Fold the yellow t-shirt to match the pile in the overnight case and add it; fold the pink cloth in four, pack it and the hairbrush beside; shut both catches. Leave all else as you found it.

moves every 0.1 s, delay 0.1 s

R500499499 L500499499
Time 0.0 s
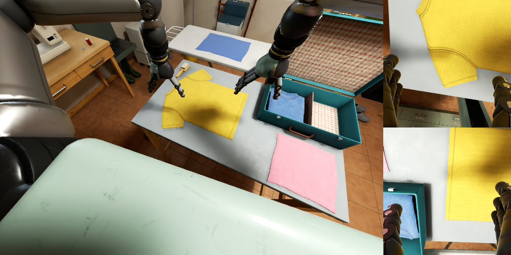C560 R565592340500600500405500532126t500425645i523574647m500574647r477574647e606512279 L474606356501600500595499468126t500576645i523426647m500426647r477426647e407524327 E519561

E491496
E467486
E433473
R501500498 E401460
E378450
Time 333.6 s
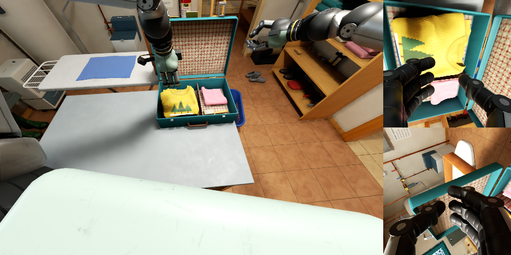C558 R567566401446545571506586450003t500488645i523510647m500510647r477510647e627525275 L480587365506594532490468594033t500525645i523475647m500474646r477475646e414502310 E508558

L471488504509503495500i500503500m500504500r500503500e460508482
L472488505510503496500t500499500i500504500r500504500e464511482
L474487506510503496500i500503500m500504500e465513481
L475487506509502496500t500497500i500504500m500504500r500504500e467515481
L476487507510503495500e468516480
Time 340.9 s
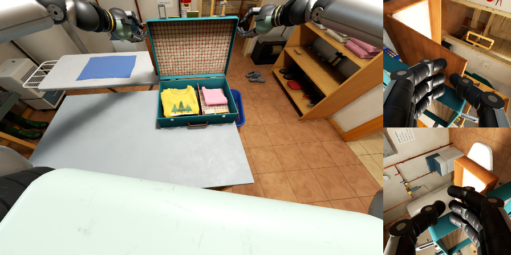C558 R560562422448544573504587450003t500488645i523510647m500510647r477510647e611526292 L446562413540545580497414551004t500512645i523491646m500490646r477490647e375526292 E508558

R497498493 L505497493
R497498490499500500500 L506497490499501499500
R497497487498500500500 L506496487
R497497485498499500500 L506496485498500500500r500495501
R498498482498499500500r500502501 L506497482498500500500r500495501
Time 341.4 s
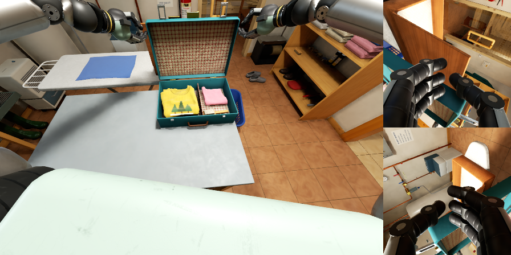C558 R561562418448546572504586448003t500488645i523510647m500510647r477509647e613524289 L446562409540546579496415552004t500512645i523491646m500490646r477491647e374527290 E508558

R498498480497499501500r500503501 L506498481498501500500r500495502
R498499480497500501500 L506498480497501499500
R498499480497500500500 L506499480497501499500
R498500480497499500500 L506500480497501500500
R498501480497499500500r500504501 L506501480497501500500r500495502
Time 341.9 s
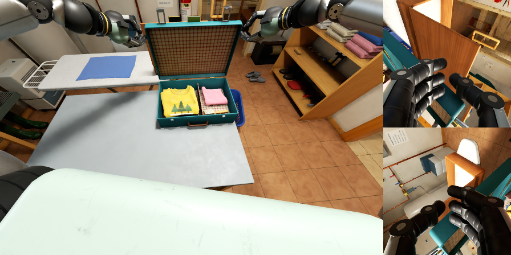C558 R561562409448549570504583444003t500488645i523510647m500510647r477509646e619522284 L447562400541550577495417556004t500512645i523491646m500490646r477491646e371528285 E508558

R498502480497499500500 L506502481497501500500
R498503481496499500500 L506502481497500499500
R498504481496499500500 L506503481497500499500
R498504481496499500500r500504502 L506504481496501500500r500494502
R498505481497499500500r500505502 L505504481496501500500
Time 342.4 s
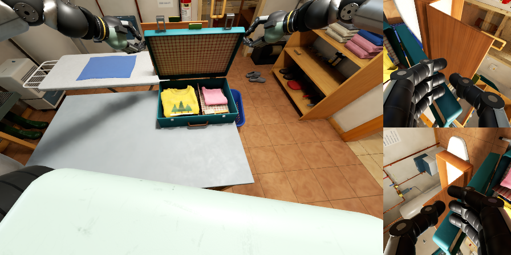C558 R562564399448554567504579439003t500488645i523510647m500510647r477509645e624521278 L448564390541554574495421561004t500512645i523491646m500490646r477491646e368529282 E508558

R498505481497500500500 L505505482497500500500r500494503
R498506481496500500500 L505506482497501500500r500494503
R498507482496499500500r500505503 L505506483497501499500
R498508482496499500500 L505508483496500499500
R498509483497499499500r500505503 L505508483496500500500
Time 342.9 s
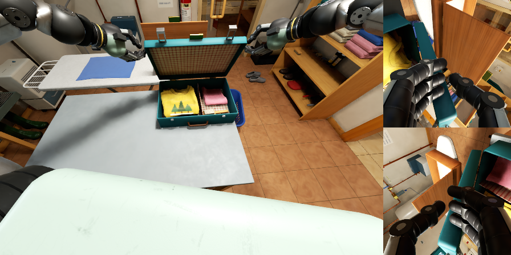C558 R563567390448558563505576435004t500488645i523510647m500510647r477509646e628521273 L448567381541558570495425565004t500512645i523491646m500490646r477490647e366532278 E508558

R498509483497499499500 L505508483497500500500
R498509483496500500500 L505509483497501500500
R498509484496500500500r500505502 L505509484497501499500
R498509485497499500500 L504509486497500499500
R498509486497499500500 L504508487497500500500
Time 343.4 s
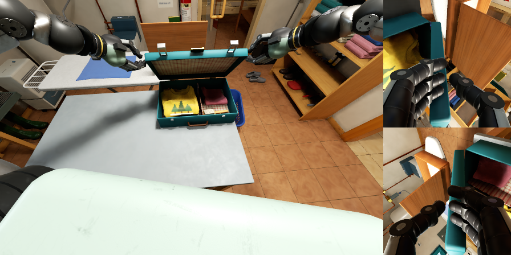C558 R564572382449562559505571430003t500488645i523510647m500510647r477511647e631522269 L449572373542562566495429570004t500512645i523491646m500490646r477489647e364534276 E508558

R497508488497500500500 L504507489497500500500r500497501
R497507491 L504506492
R497505494498500500500r500503501 L503504494499500499500r500498501
R497503496r500502501 L503502496r500499501
hold
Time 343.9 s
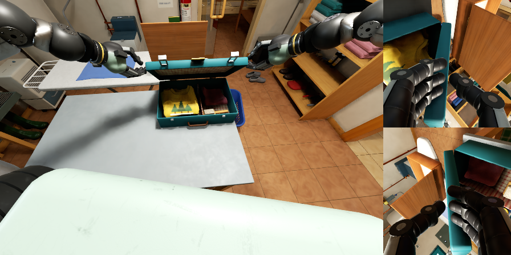C558 R564576378449565557505568427003t500488645i523510647m500510647r477512647e632523267 L449576368542565564494432573004t500512645i523491646m500490646r477488647e363536274 E508558

Rr500501501
Lr500499500
R497500498r500501501 Lr500500501
R497501498r500501501 L503500499r500501500
R497502496r500501501 L503501497499501500500
R497504495499499500500 L503502496
R497505493498499500500r500501501 L503503494499500500500
R497507491498500500500r500502501 L503506492498500499500
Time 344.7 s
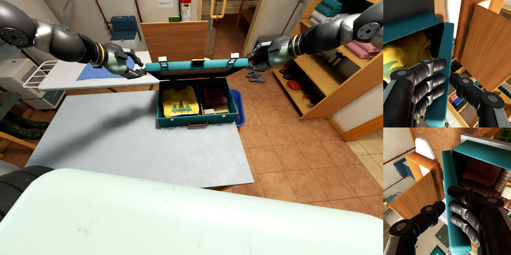C558 R564577376449565556506568427003t500488645i523510647m500510647r477510647e633523266 L449577367542566563495433574004t500512645i523491646m500490646r477490647e363536274 E508558

R498508490498500500500 L503507491498500499500
R498510489497500500500 L503509489497500499500
R498512488496500500500 L504511488497500500500
R498514487496500500500r500503501 L504513488497500500500r500499500
R498515487496499500500 L503513488497500499500
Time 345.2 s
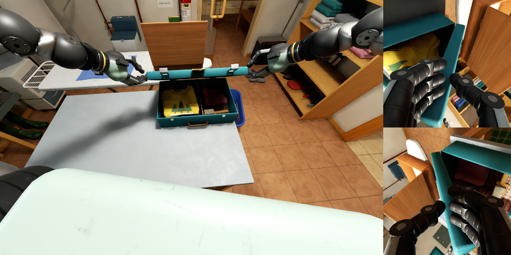C558 R564582372449568553506564423003t500488645i523510647m500510647r477509647e634525264 L450582363542569560495436577004t500512645i523491646m500490646r477490647e362538273 E508558

R498515488496499500500 L503513489496500499500
R498515489496500500500 L503514489496500499500
R498515489497500500500 L503514489497500499500
R498516489497500500500 L503515490497500499500
R497516490496500500500 L503515490496500499500
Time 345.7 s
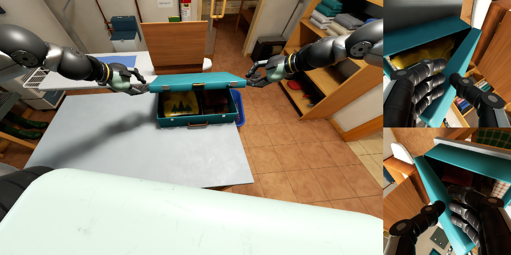C558 R565590366449572548506559419003t500488645i523510647m500510647r477510646e635527263 L450590357542572555494442581004t500512645i523491646m500490646r477489647e361541271 E508558

R497516491496500500500 L503515491496500499500r500501500
R497516491497499500500 L503516491497500500500
R497517491497499500500 L503516492497500500500
R497517492497500500500 L503515493497501499500
R497516493497500500500 L503514494497501499500
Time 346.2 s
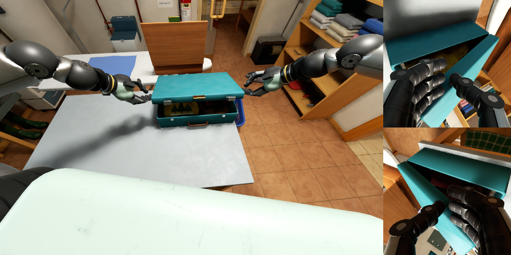C558 R565599362450575543507553416003t500488645i523510647m500510647r477510646e636530264 L450599352542576550494447585004t500512645i523491646m500490646r477490646e361542271 E508558

R497515494497500500500 L503514495498500499500
R497514495497500500500 L503513495498500499500
R497512495497500500500 L503511496498500499500
R497511496 L503510497498500499500r500501501
R497510496498499500500 L502509497498500499500
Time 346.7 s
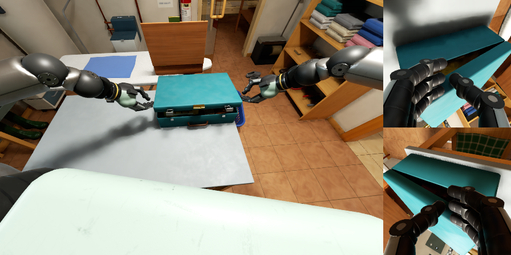C558 R565607359450577539506549413003t500488645i523510647m500510647r477510646e636532265 L451608350543578546494452587004t500512645i523491646m500490646r477490646e361544271 E508558

R497509497 L503507497
R497508497498500500500 L503507498499500500500
R497506497 L503505499499500500500
R497505498 L503504499499500499500
R497504498499499501500 L503503499
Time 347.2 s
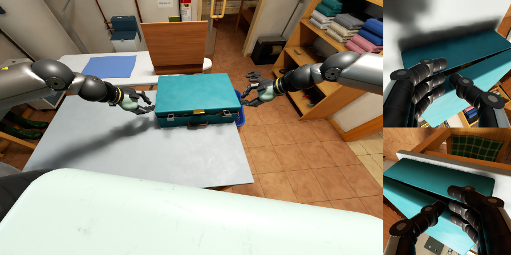C558 R565612358451579537507546411003t500488645i523510647m500510647r477510646e635534267 L451612349543579544494455589004t500512645i523491646m500490646r477490647e362544272 E508558

R497504498 L503503499r500500499
R497503498499500500500 L503502499499500499500
R497502498 L503501499
R497502498 L503500499
R497503498r500502502 L503500499
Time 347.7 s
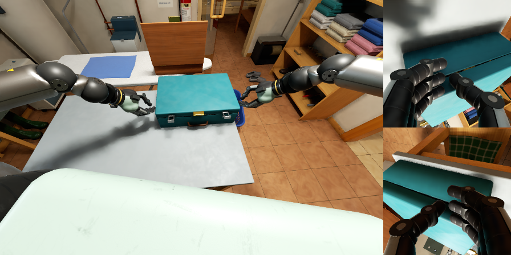C558 R565614358451579536507545411003t500488645i523510647m500510647r477510646e635534267 L451615349543580542493456590004t500512645i523491646m500490646r477490646e362545273 E508558

R497502498 L503500499
R497502498 L503500499
L503500499r500499501
R497502499 L503500499500500500500
R497502499499500500500r500504502 L502501500
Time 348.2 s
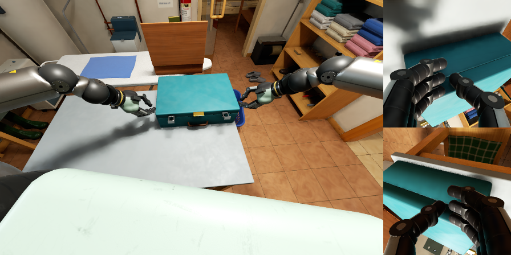C558 R565616358451579536507545411003t500488645i523510647m500510647r477508646e635535268 L451616349543580542493456590004t500512645i523491646m500490646r477491646e362545273 E508558

R497502499r500505502 Lr500497502
hold
Rr500506502 Lr500496502
L503499499
Rr500507502 Lr500495502
hold
Lr500494503
Rt500499500i500501500m500501500r500508502 L502499499
R499500498 L500499499
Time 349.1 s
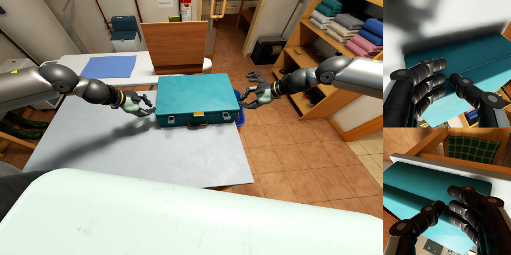C558 R565616358451580535507544410003t500488645i523510647m500510647r477509646e635535268 L451616349543580542493456590004t500512645i523491646m500490646r477492646e362545273 E508558

R502499499t500497500i500503500m500503500r500511503 L498499499r500494503
R505498499r500510502 L495498498r500495502
R506496499t500497500i500503500m500503500r500504500 L494496498r500499500
R504495498501500499500t500496500i500504500m500504500r500499499 L496494499499500501500r500503498
R502493497502501498500r500497499 L499493501497499502500
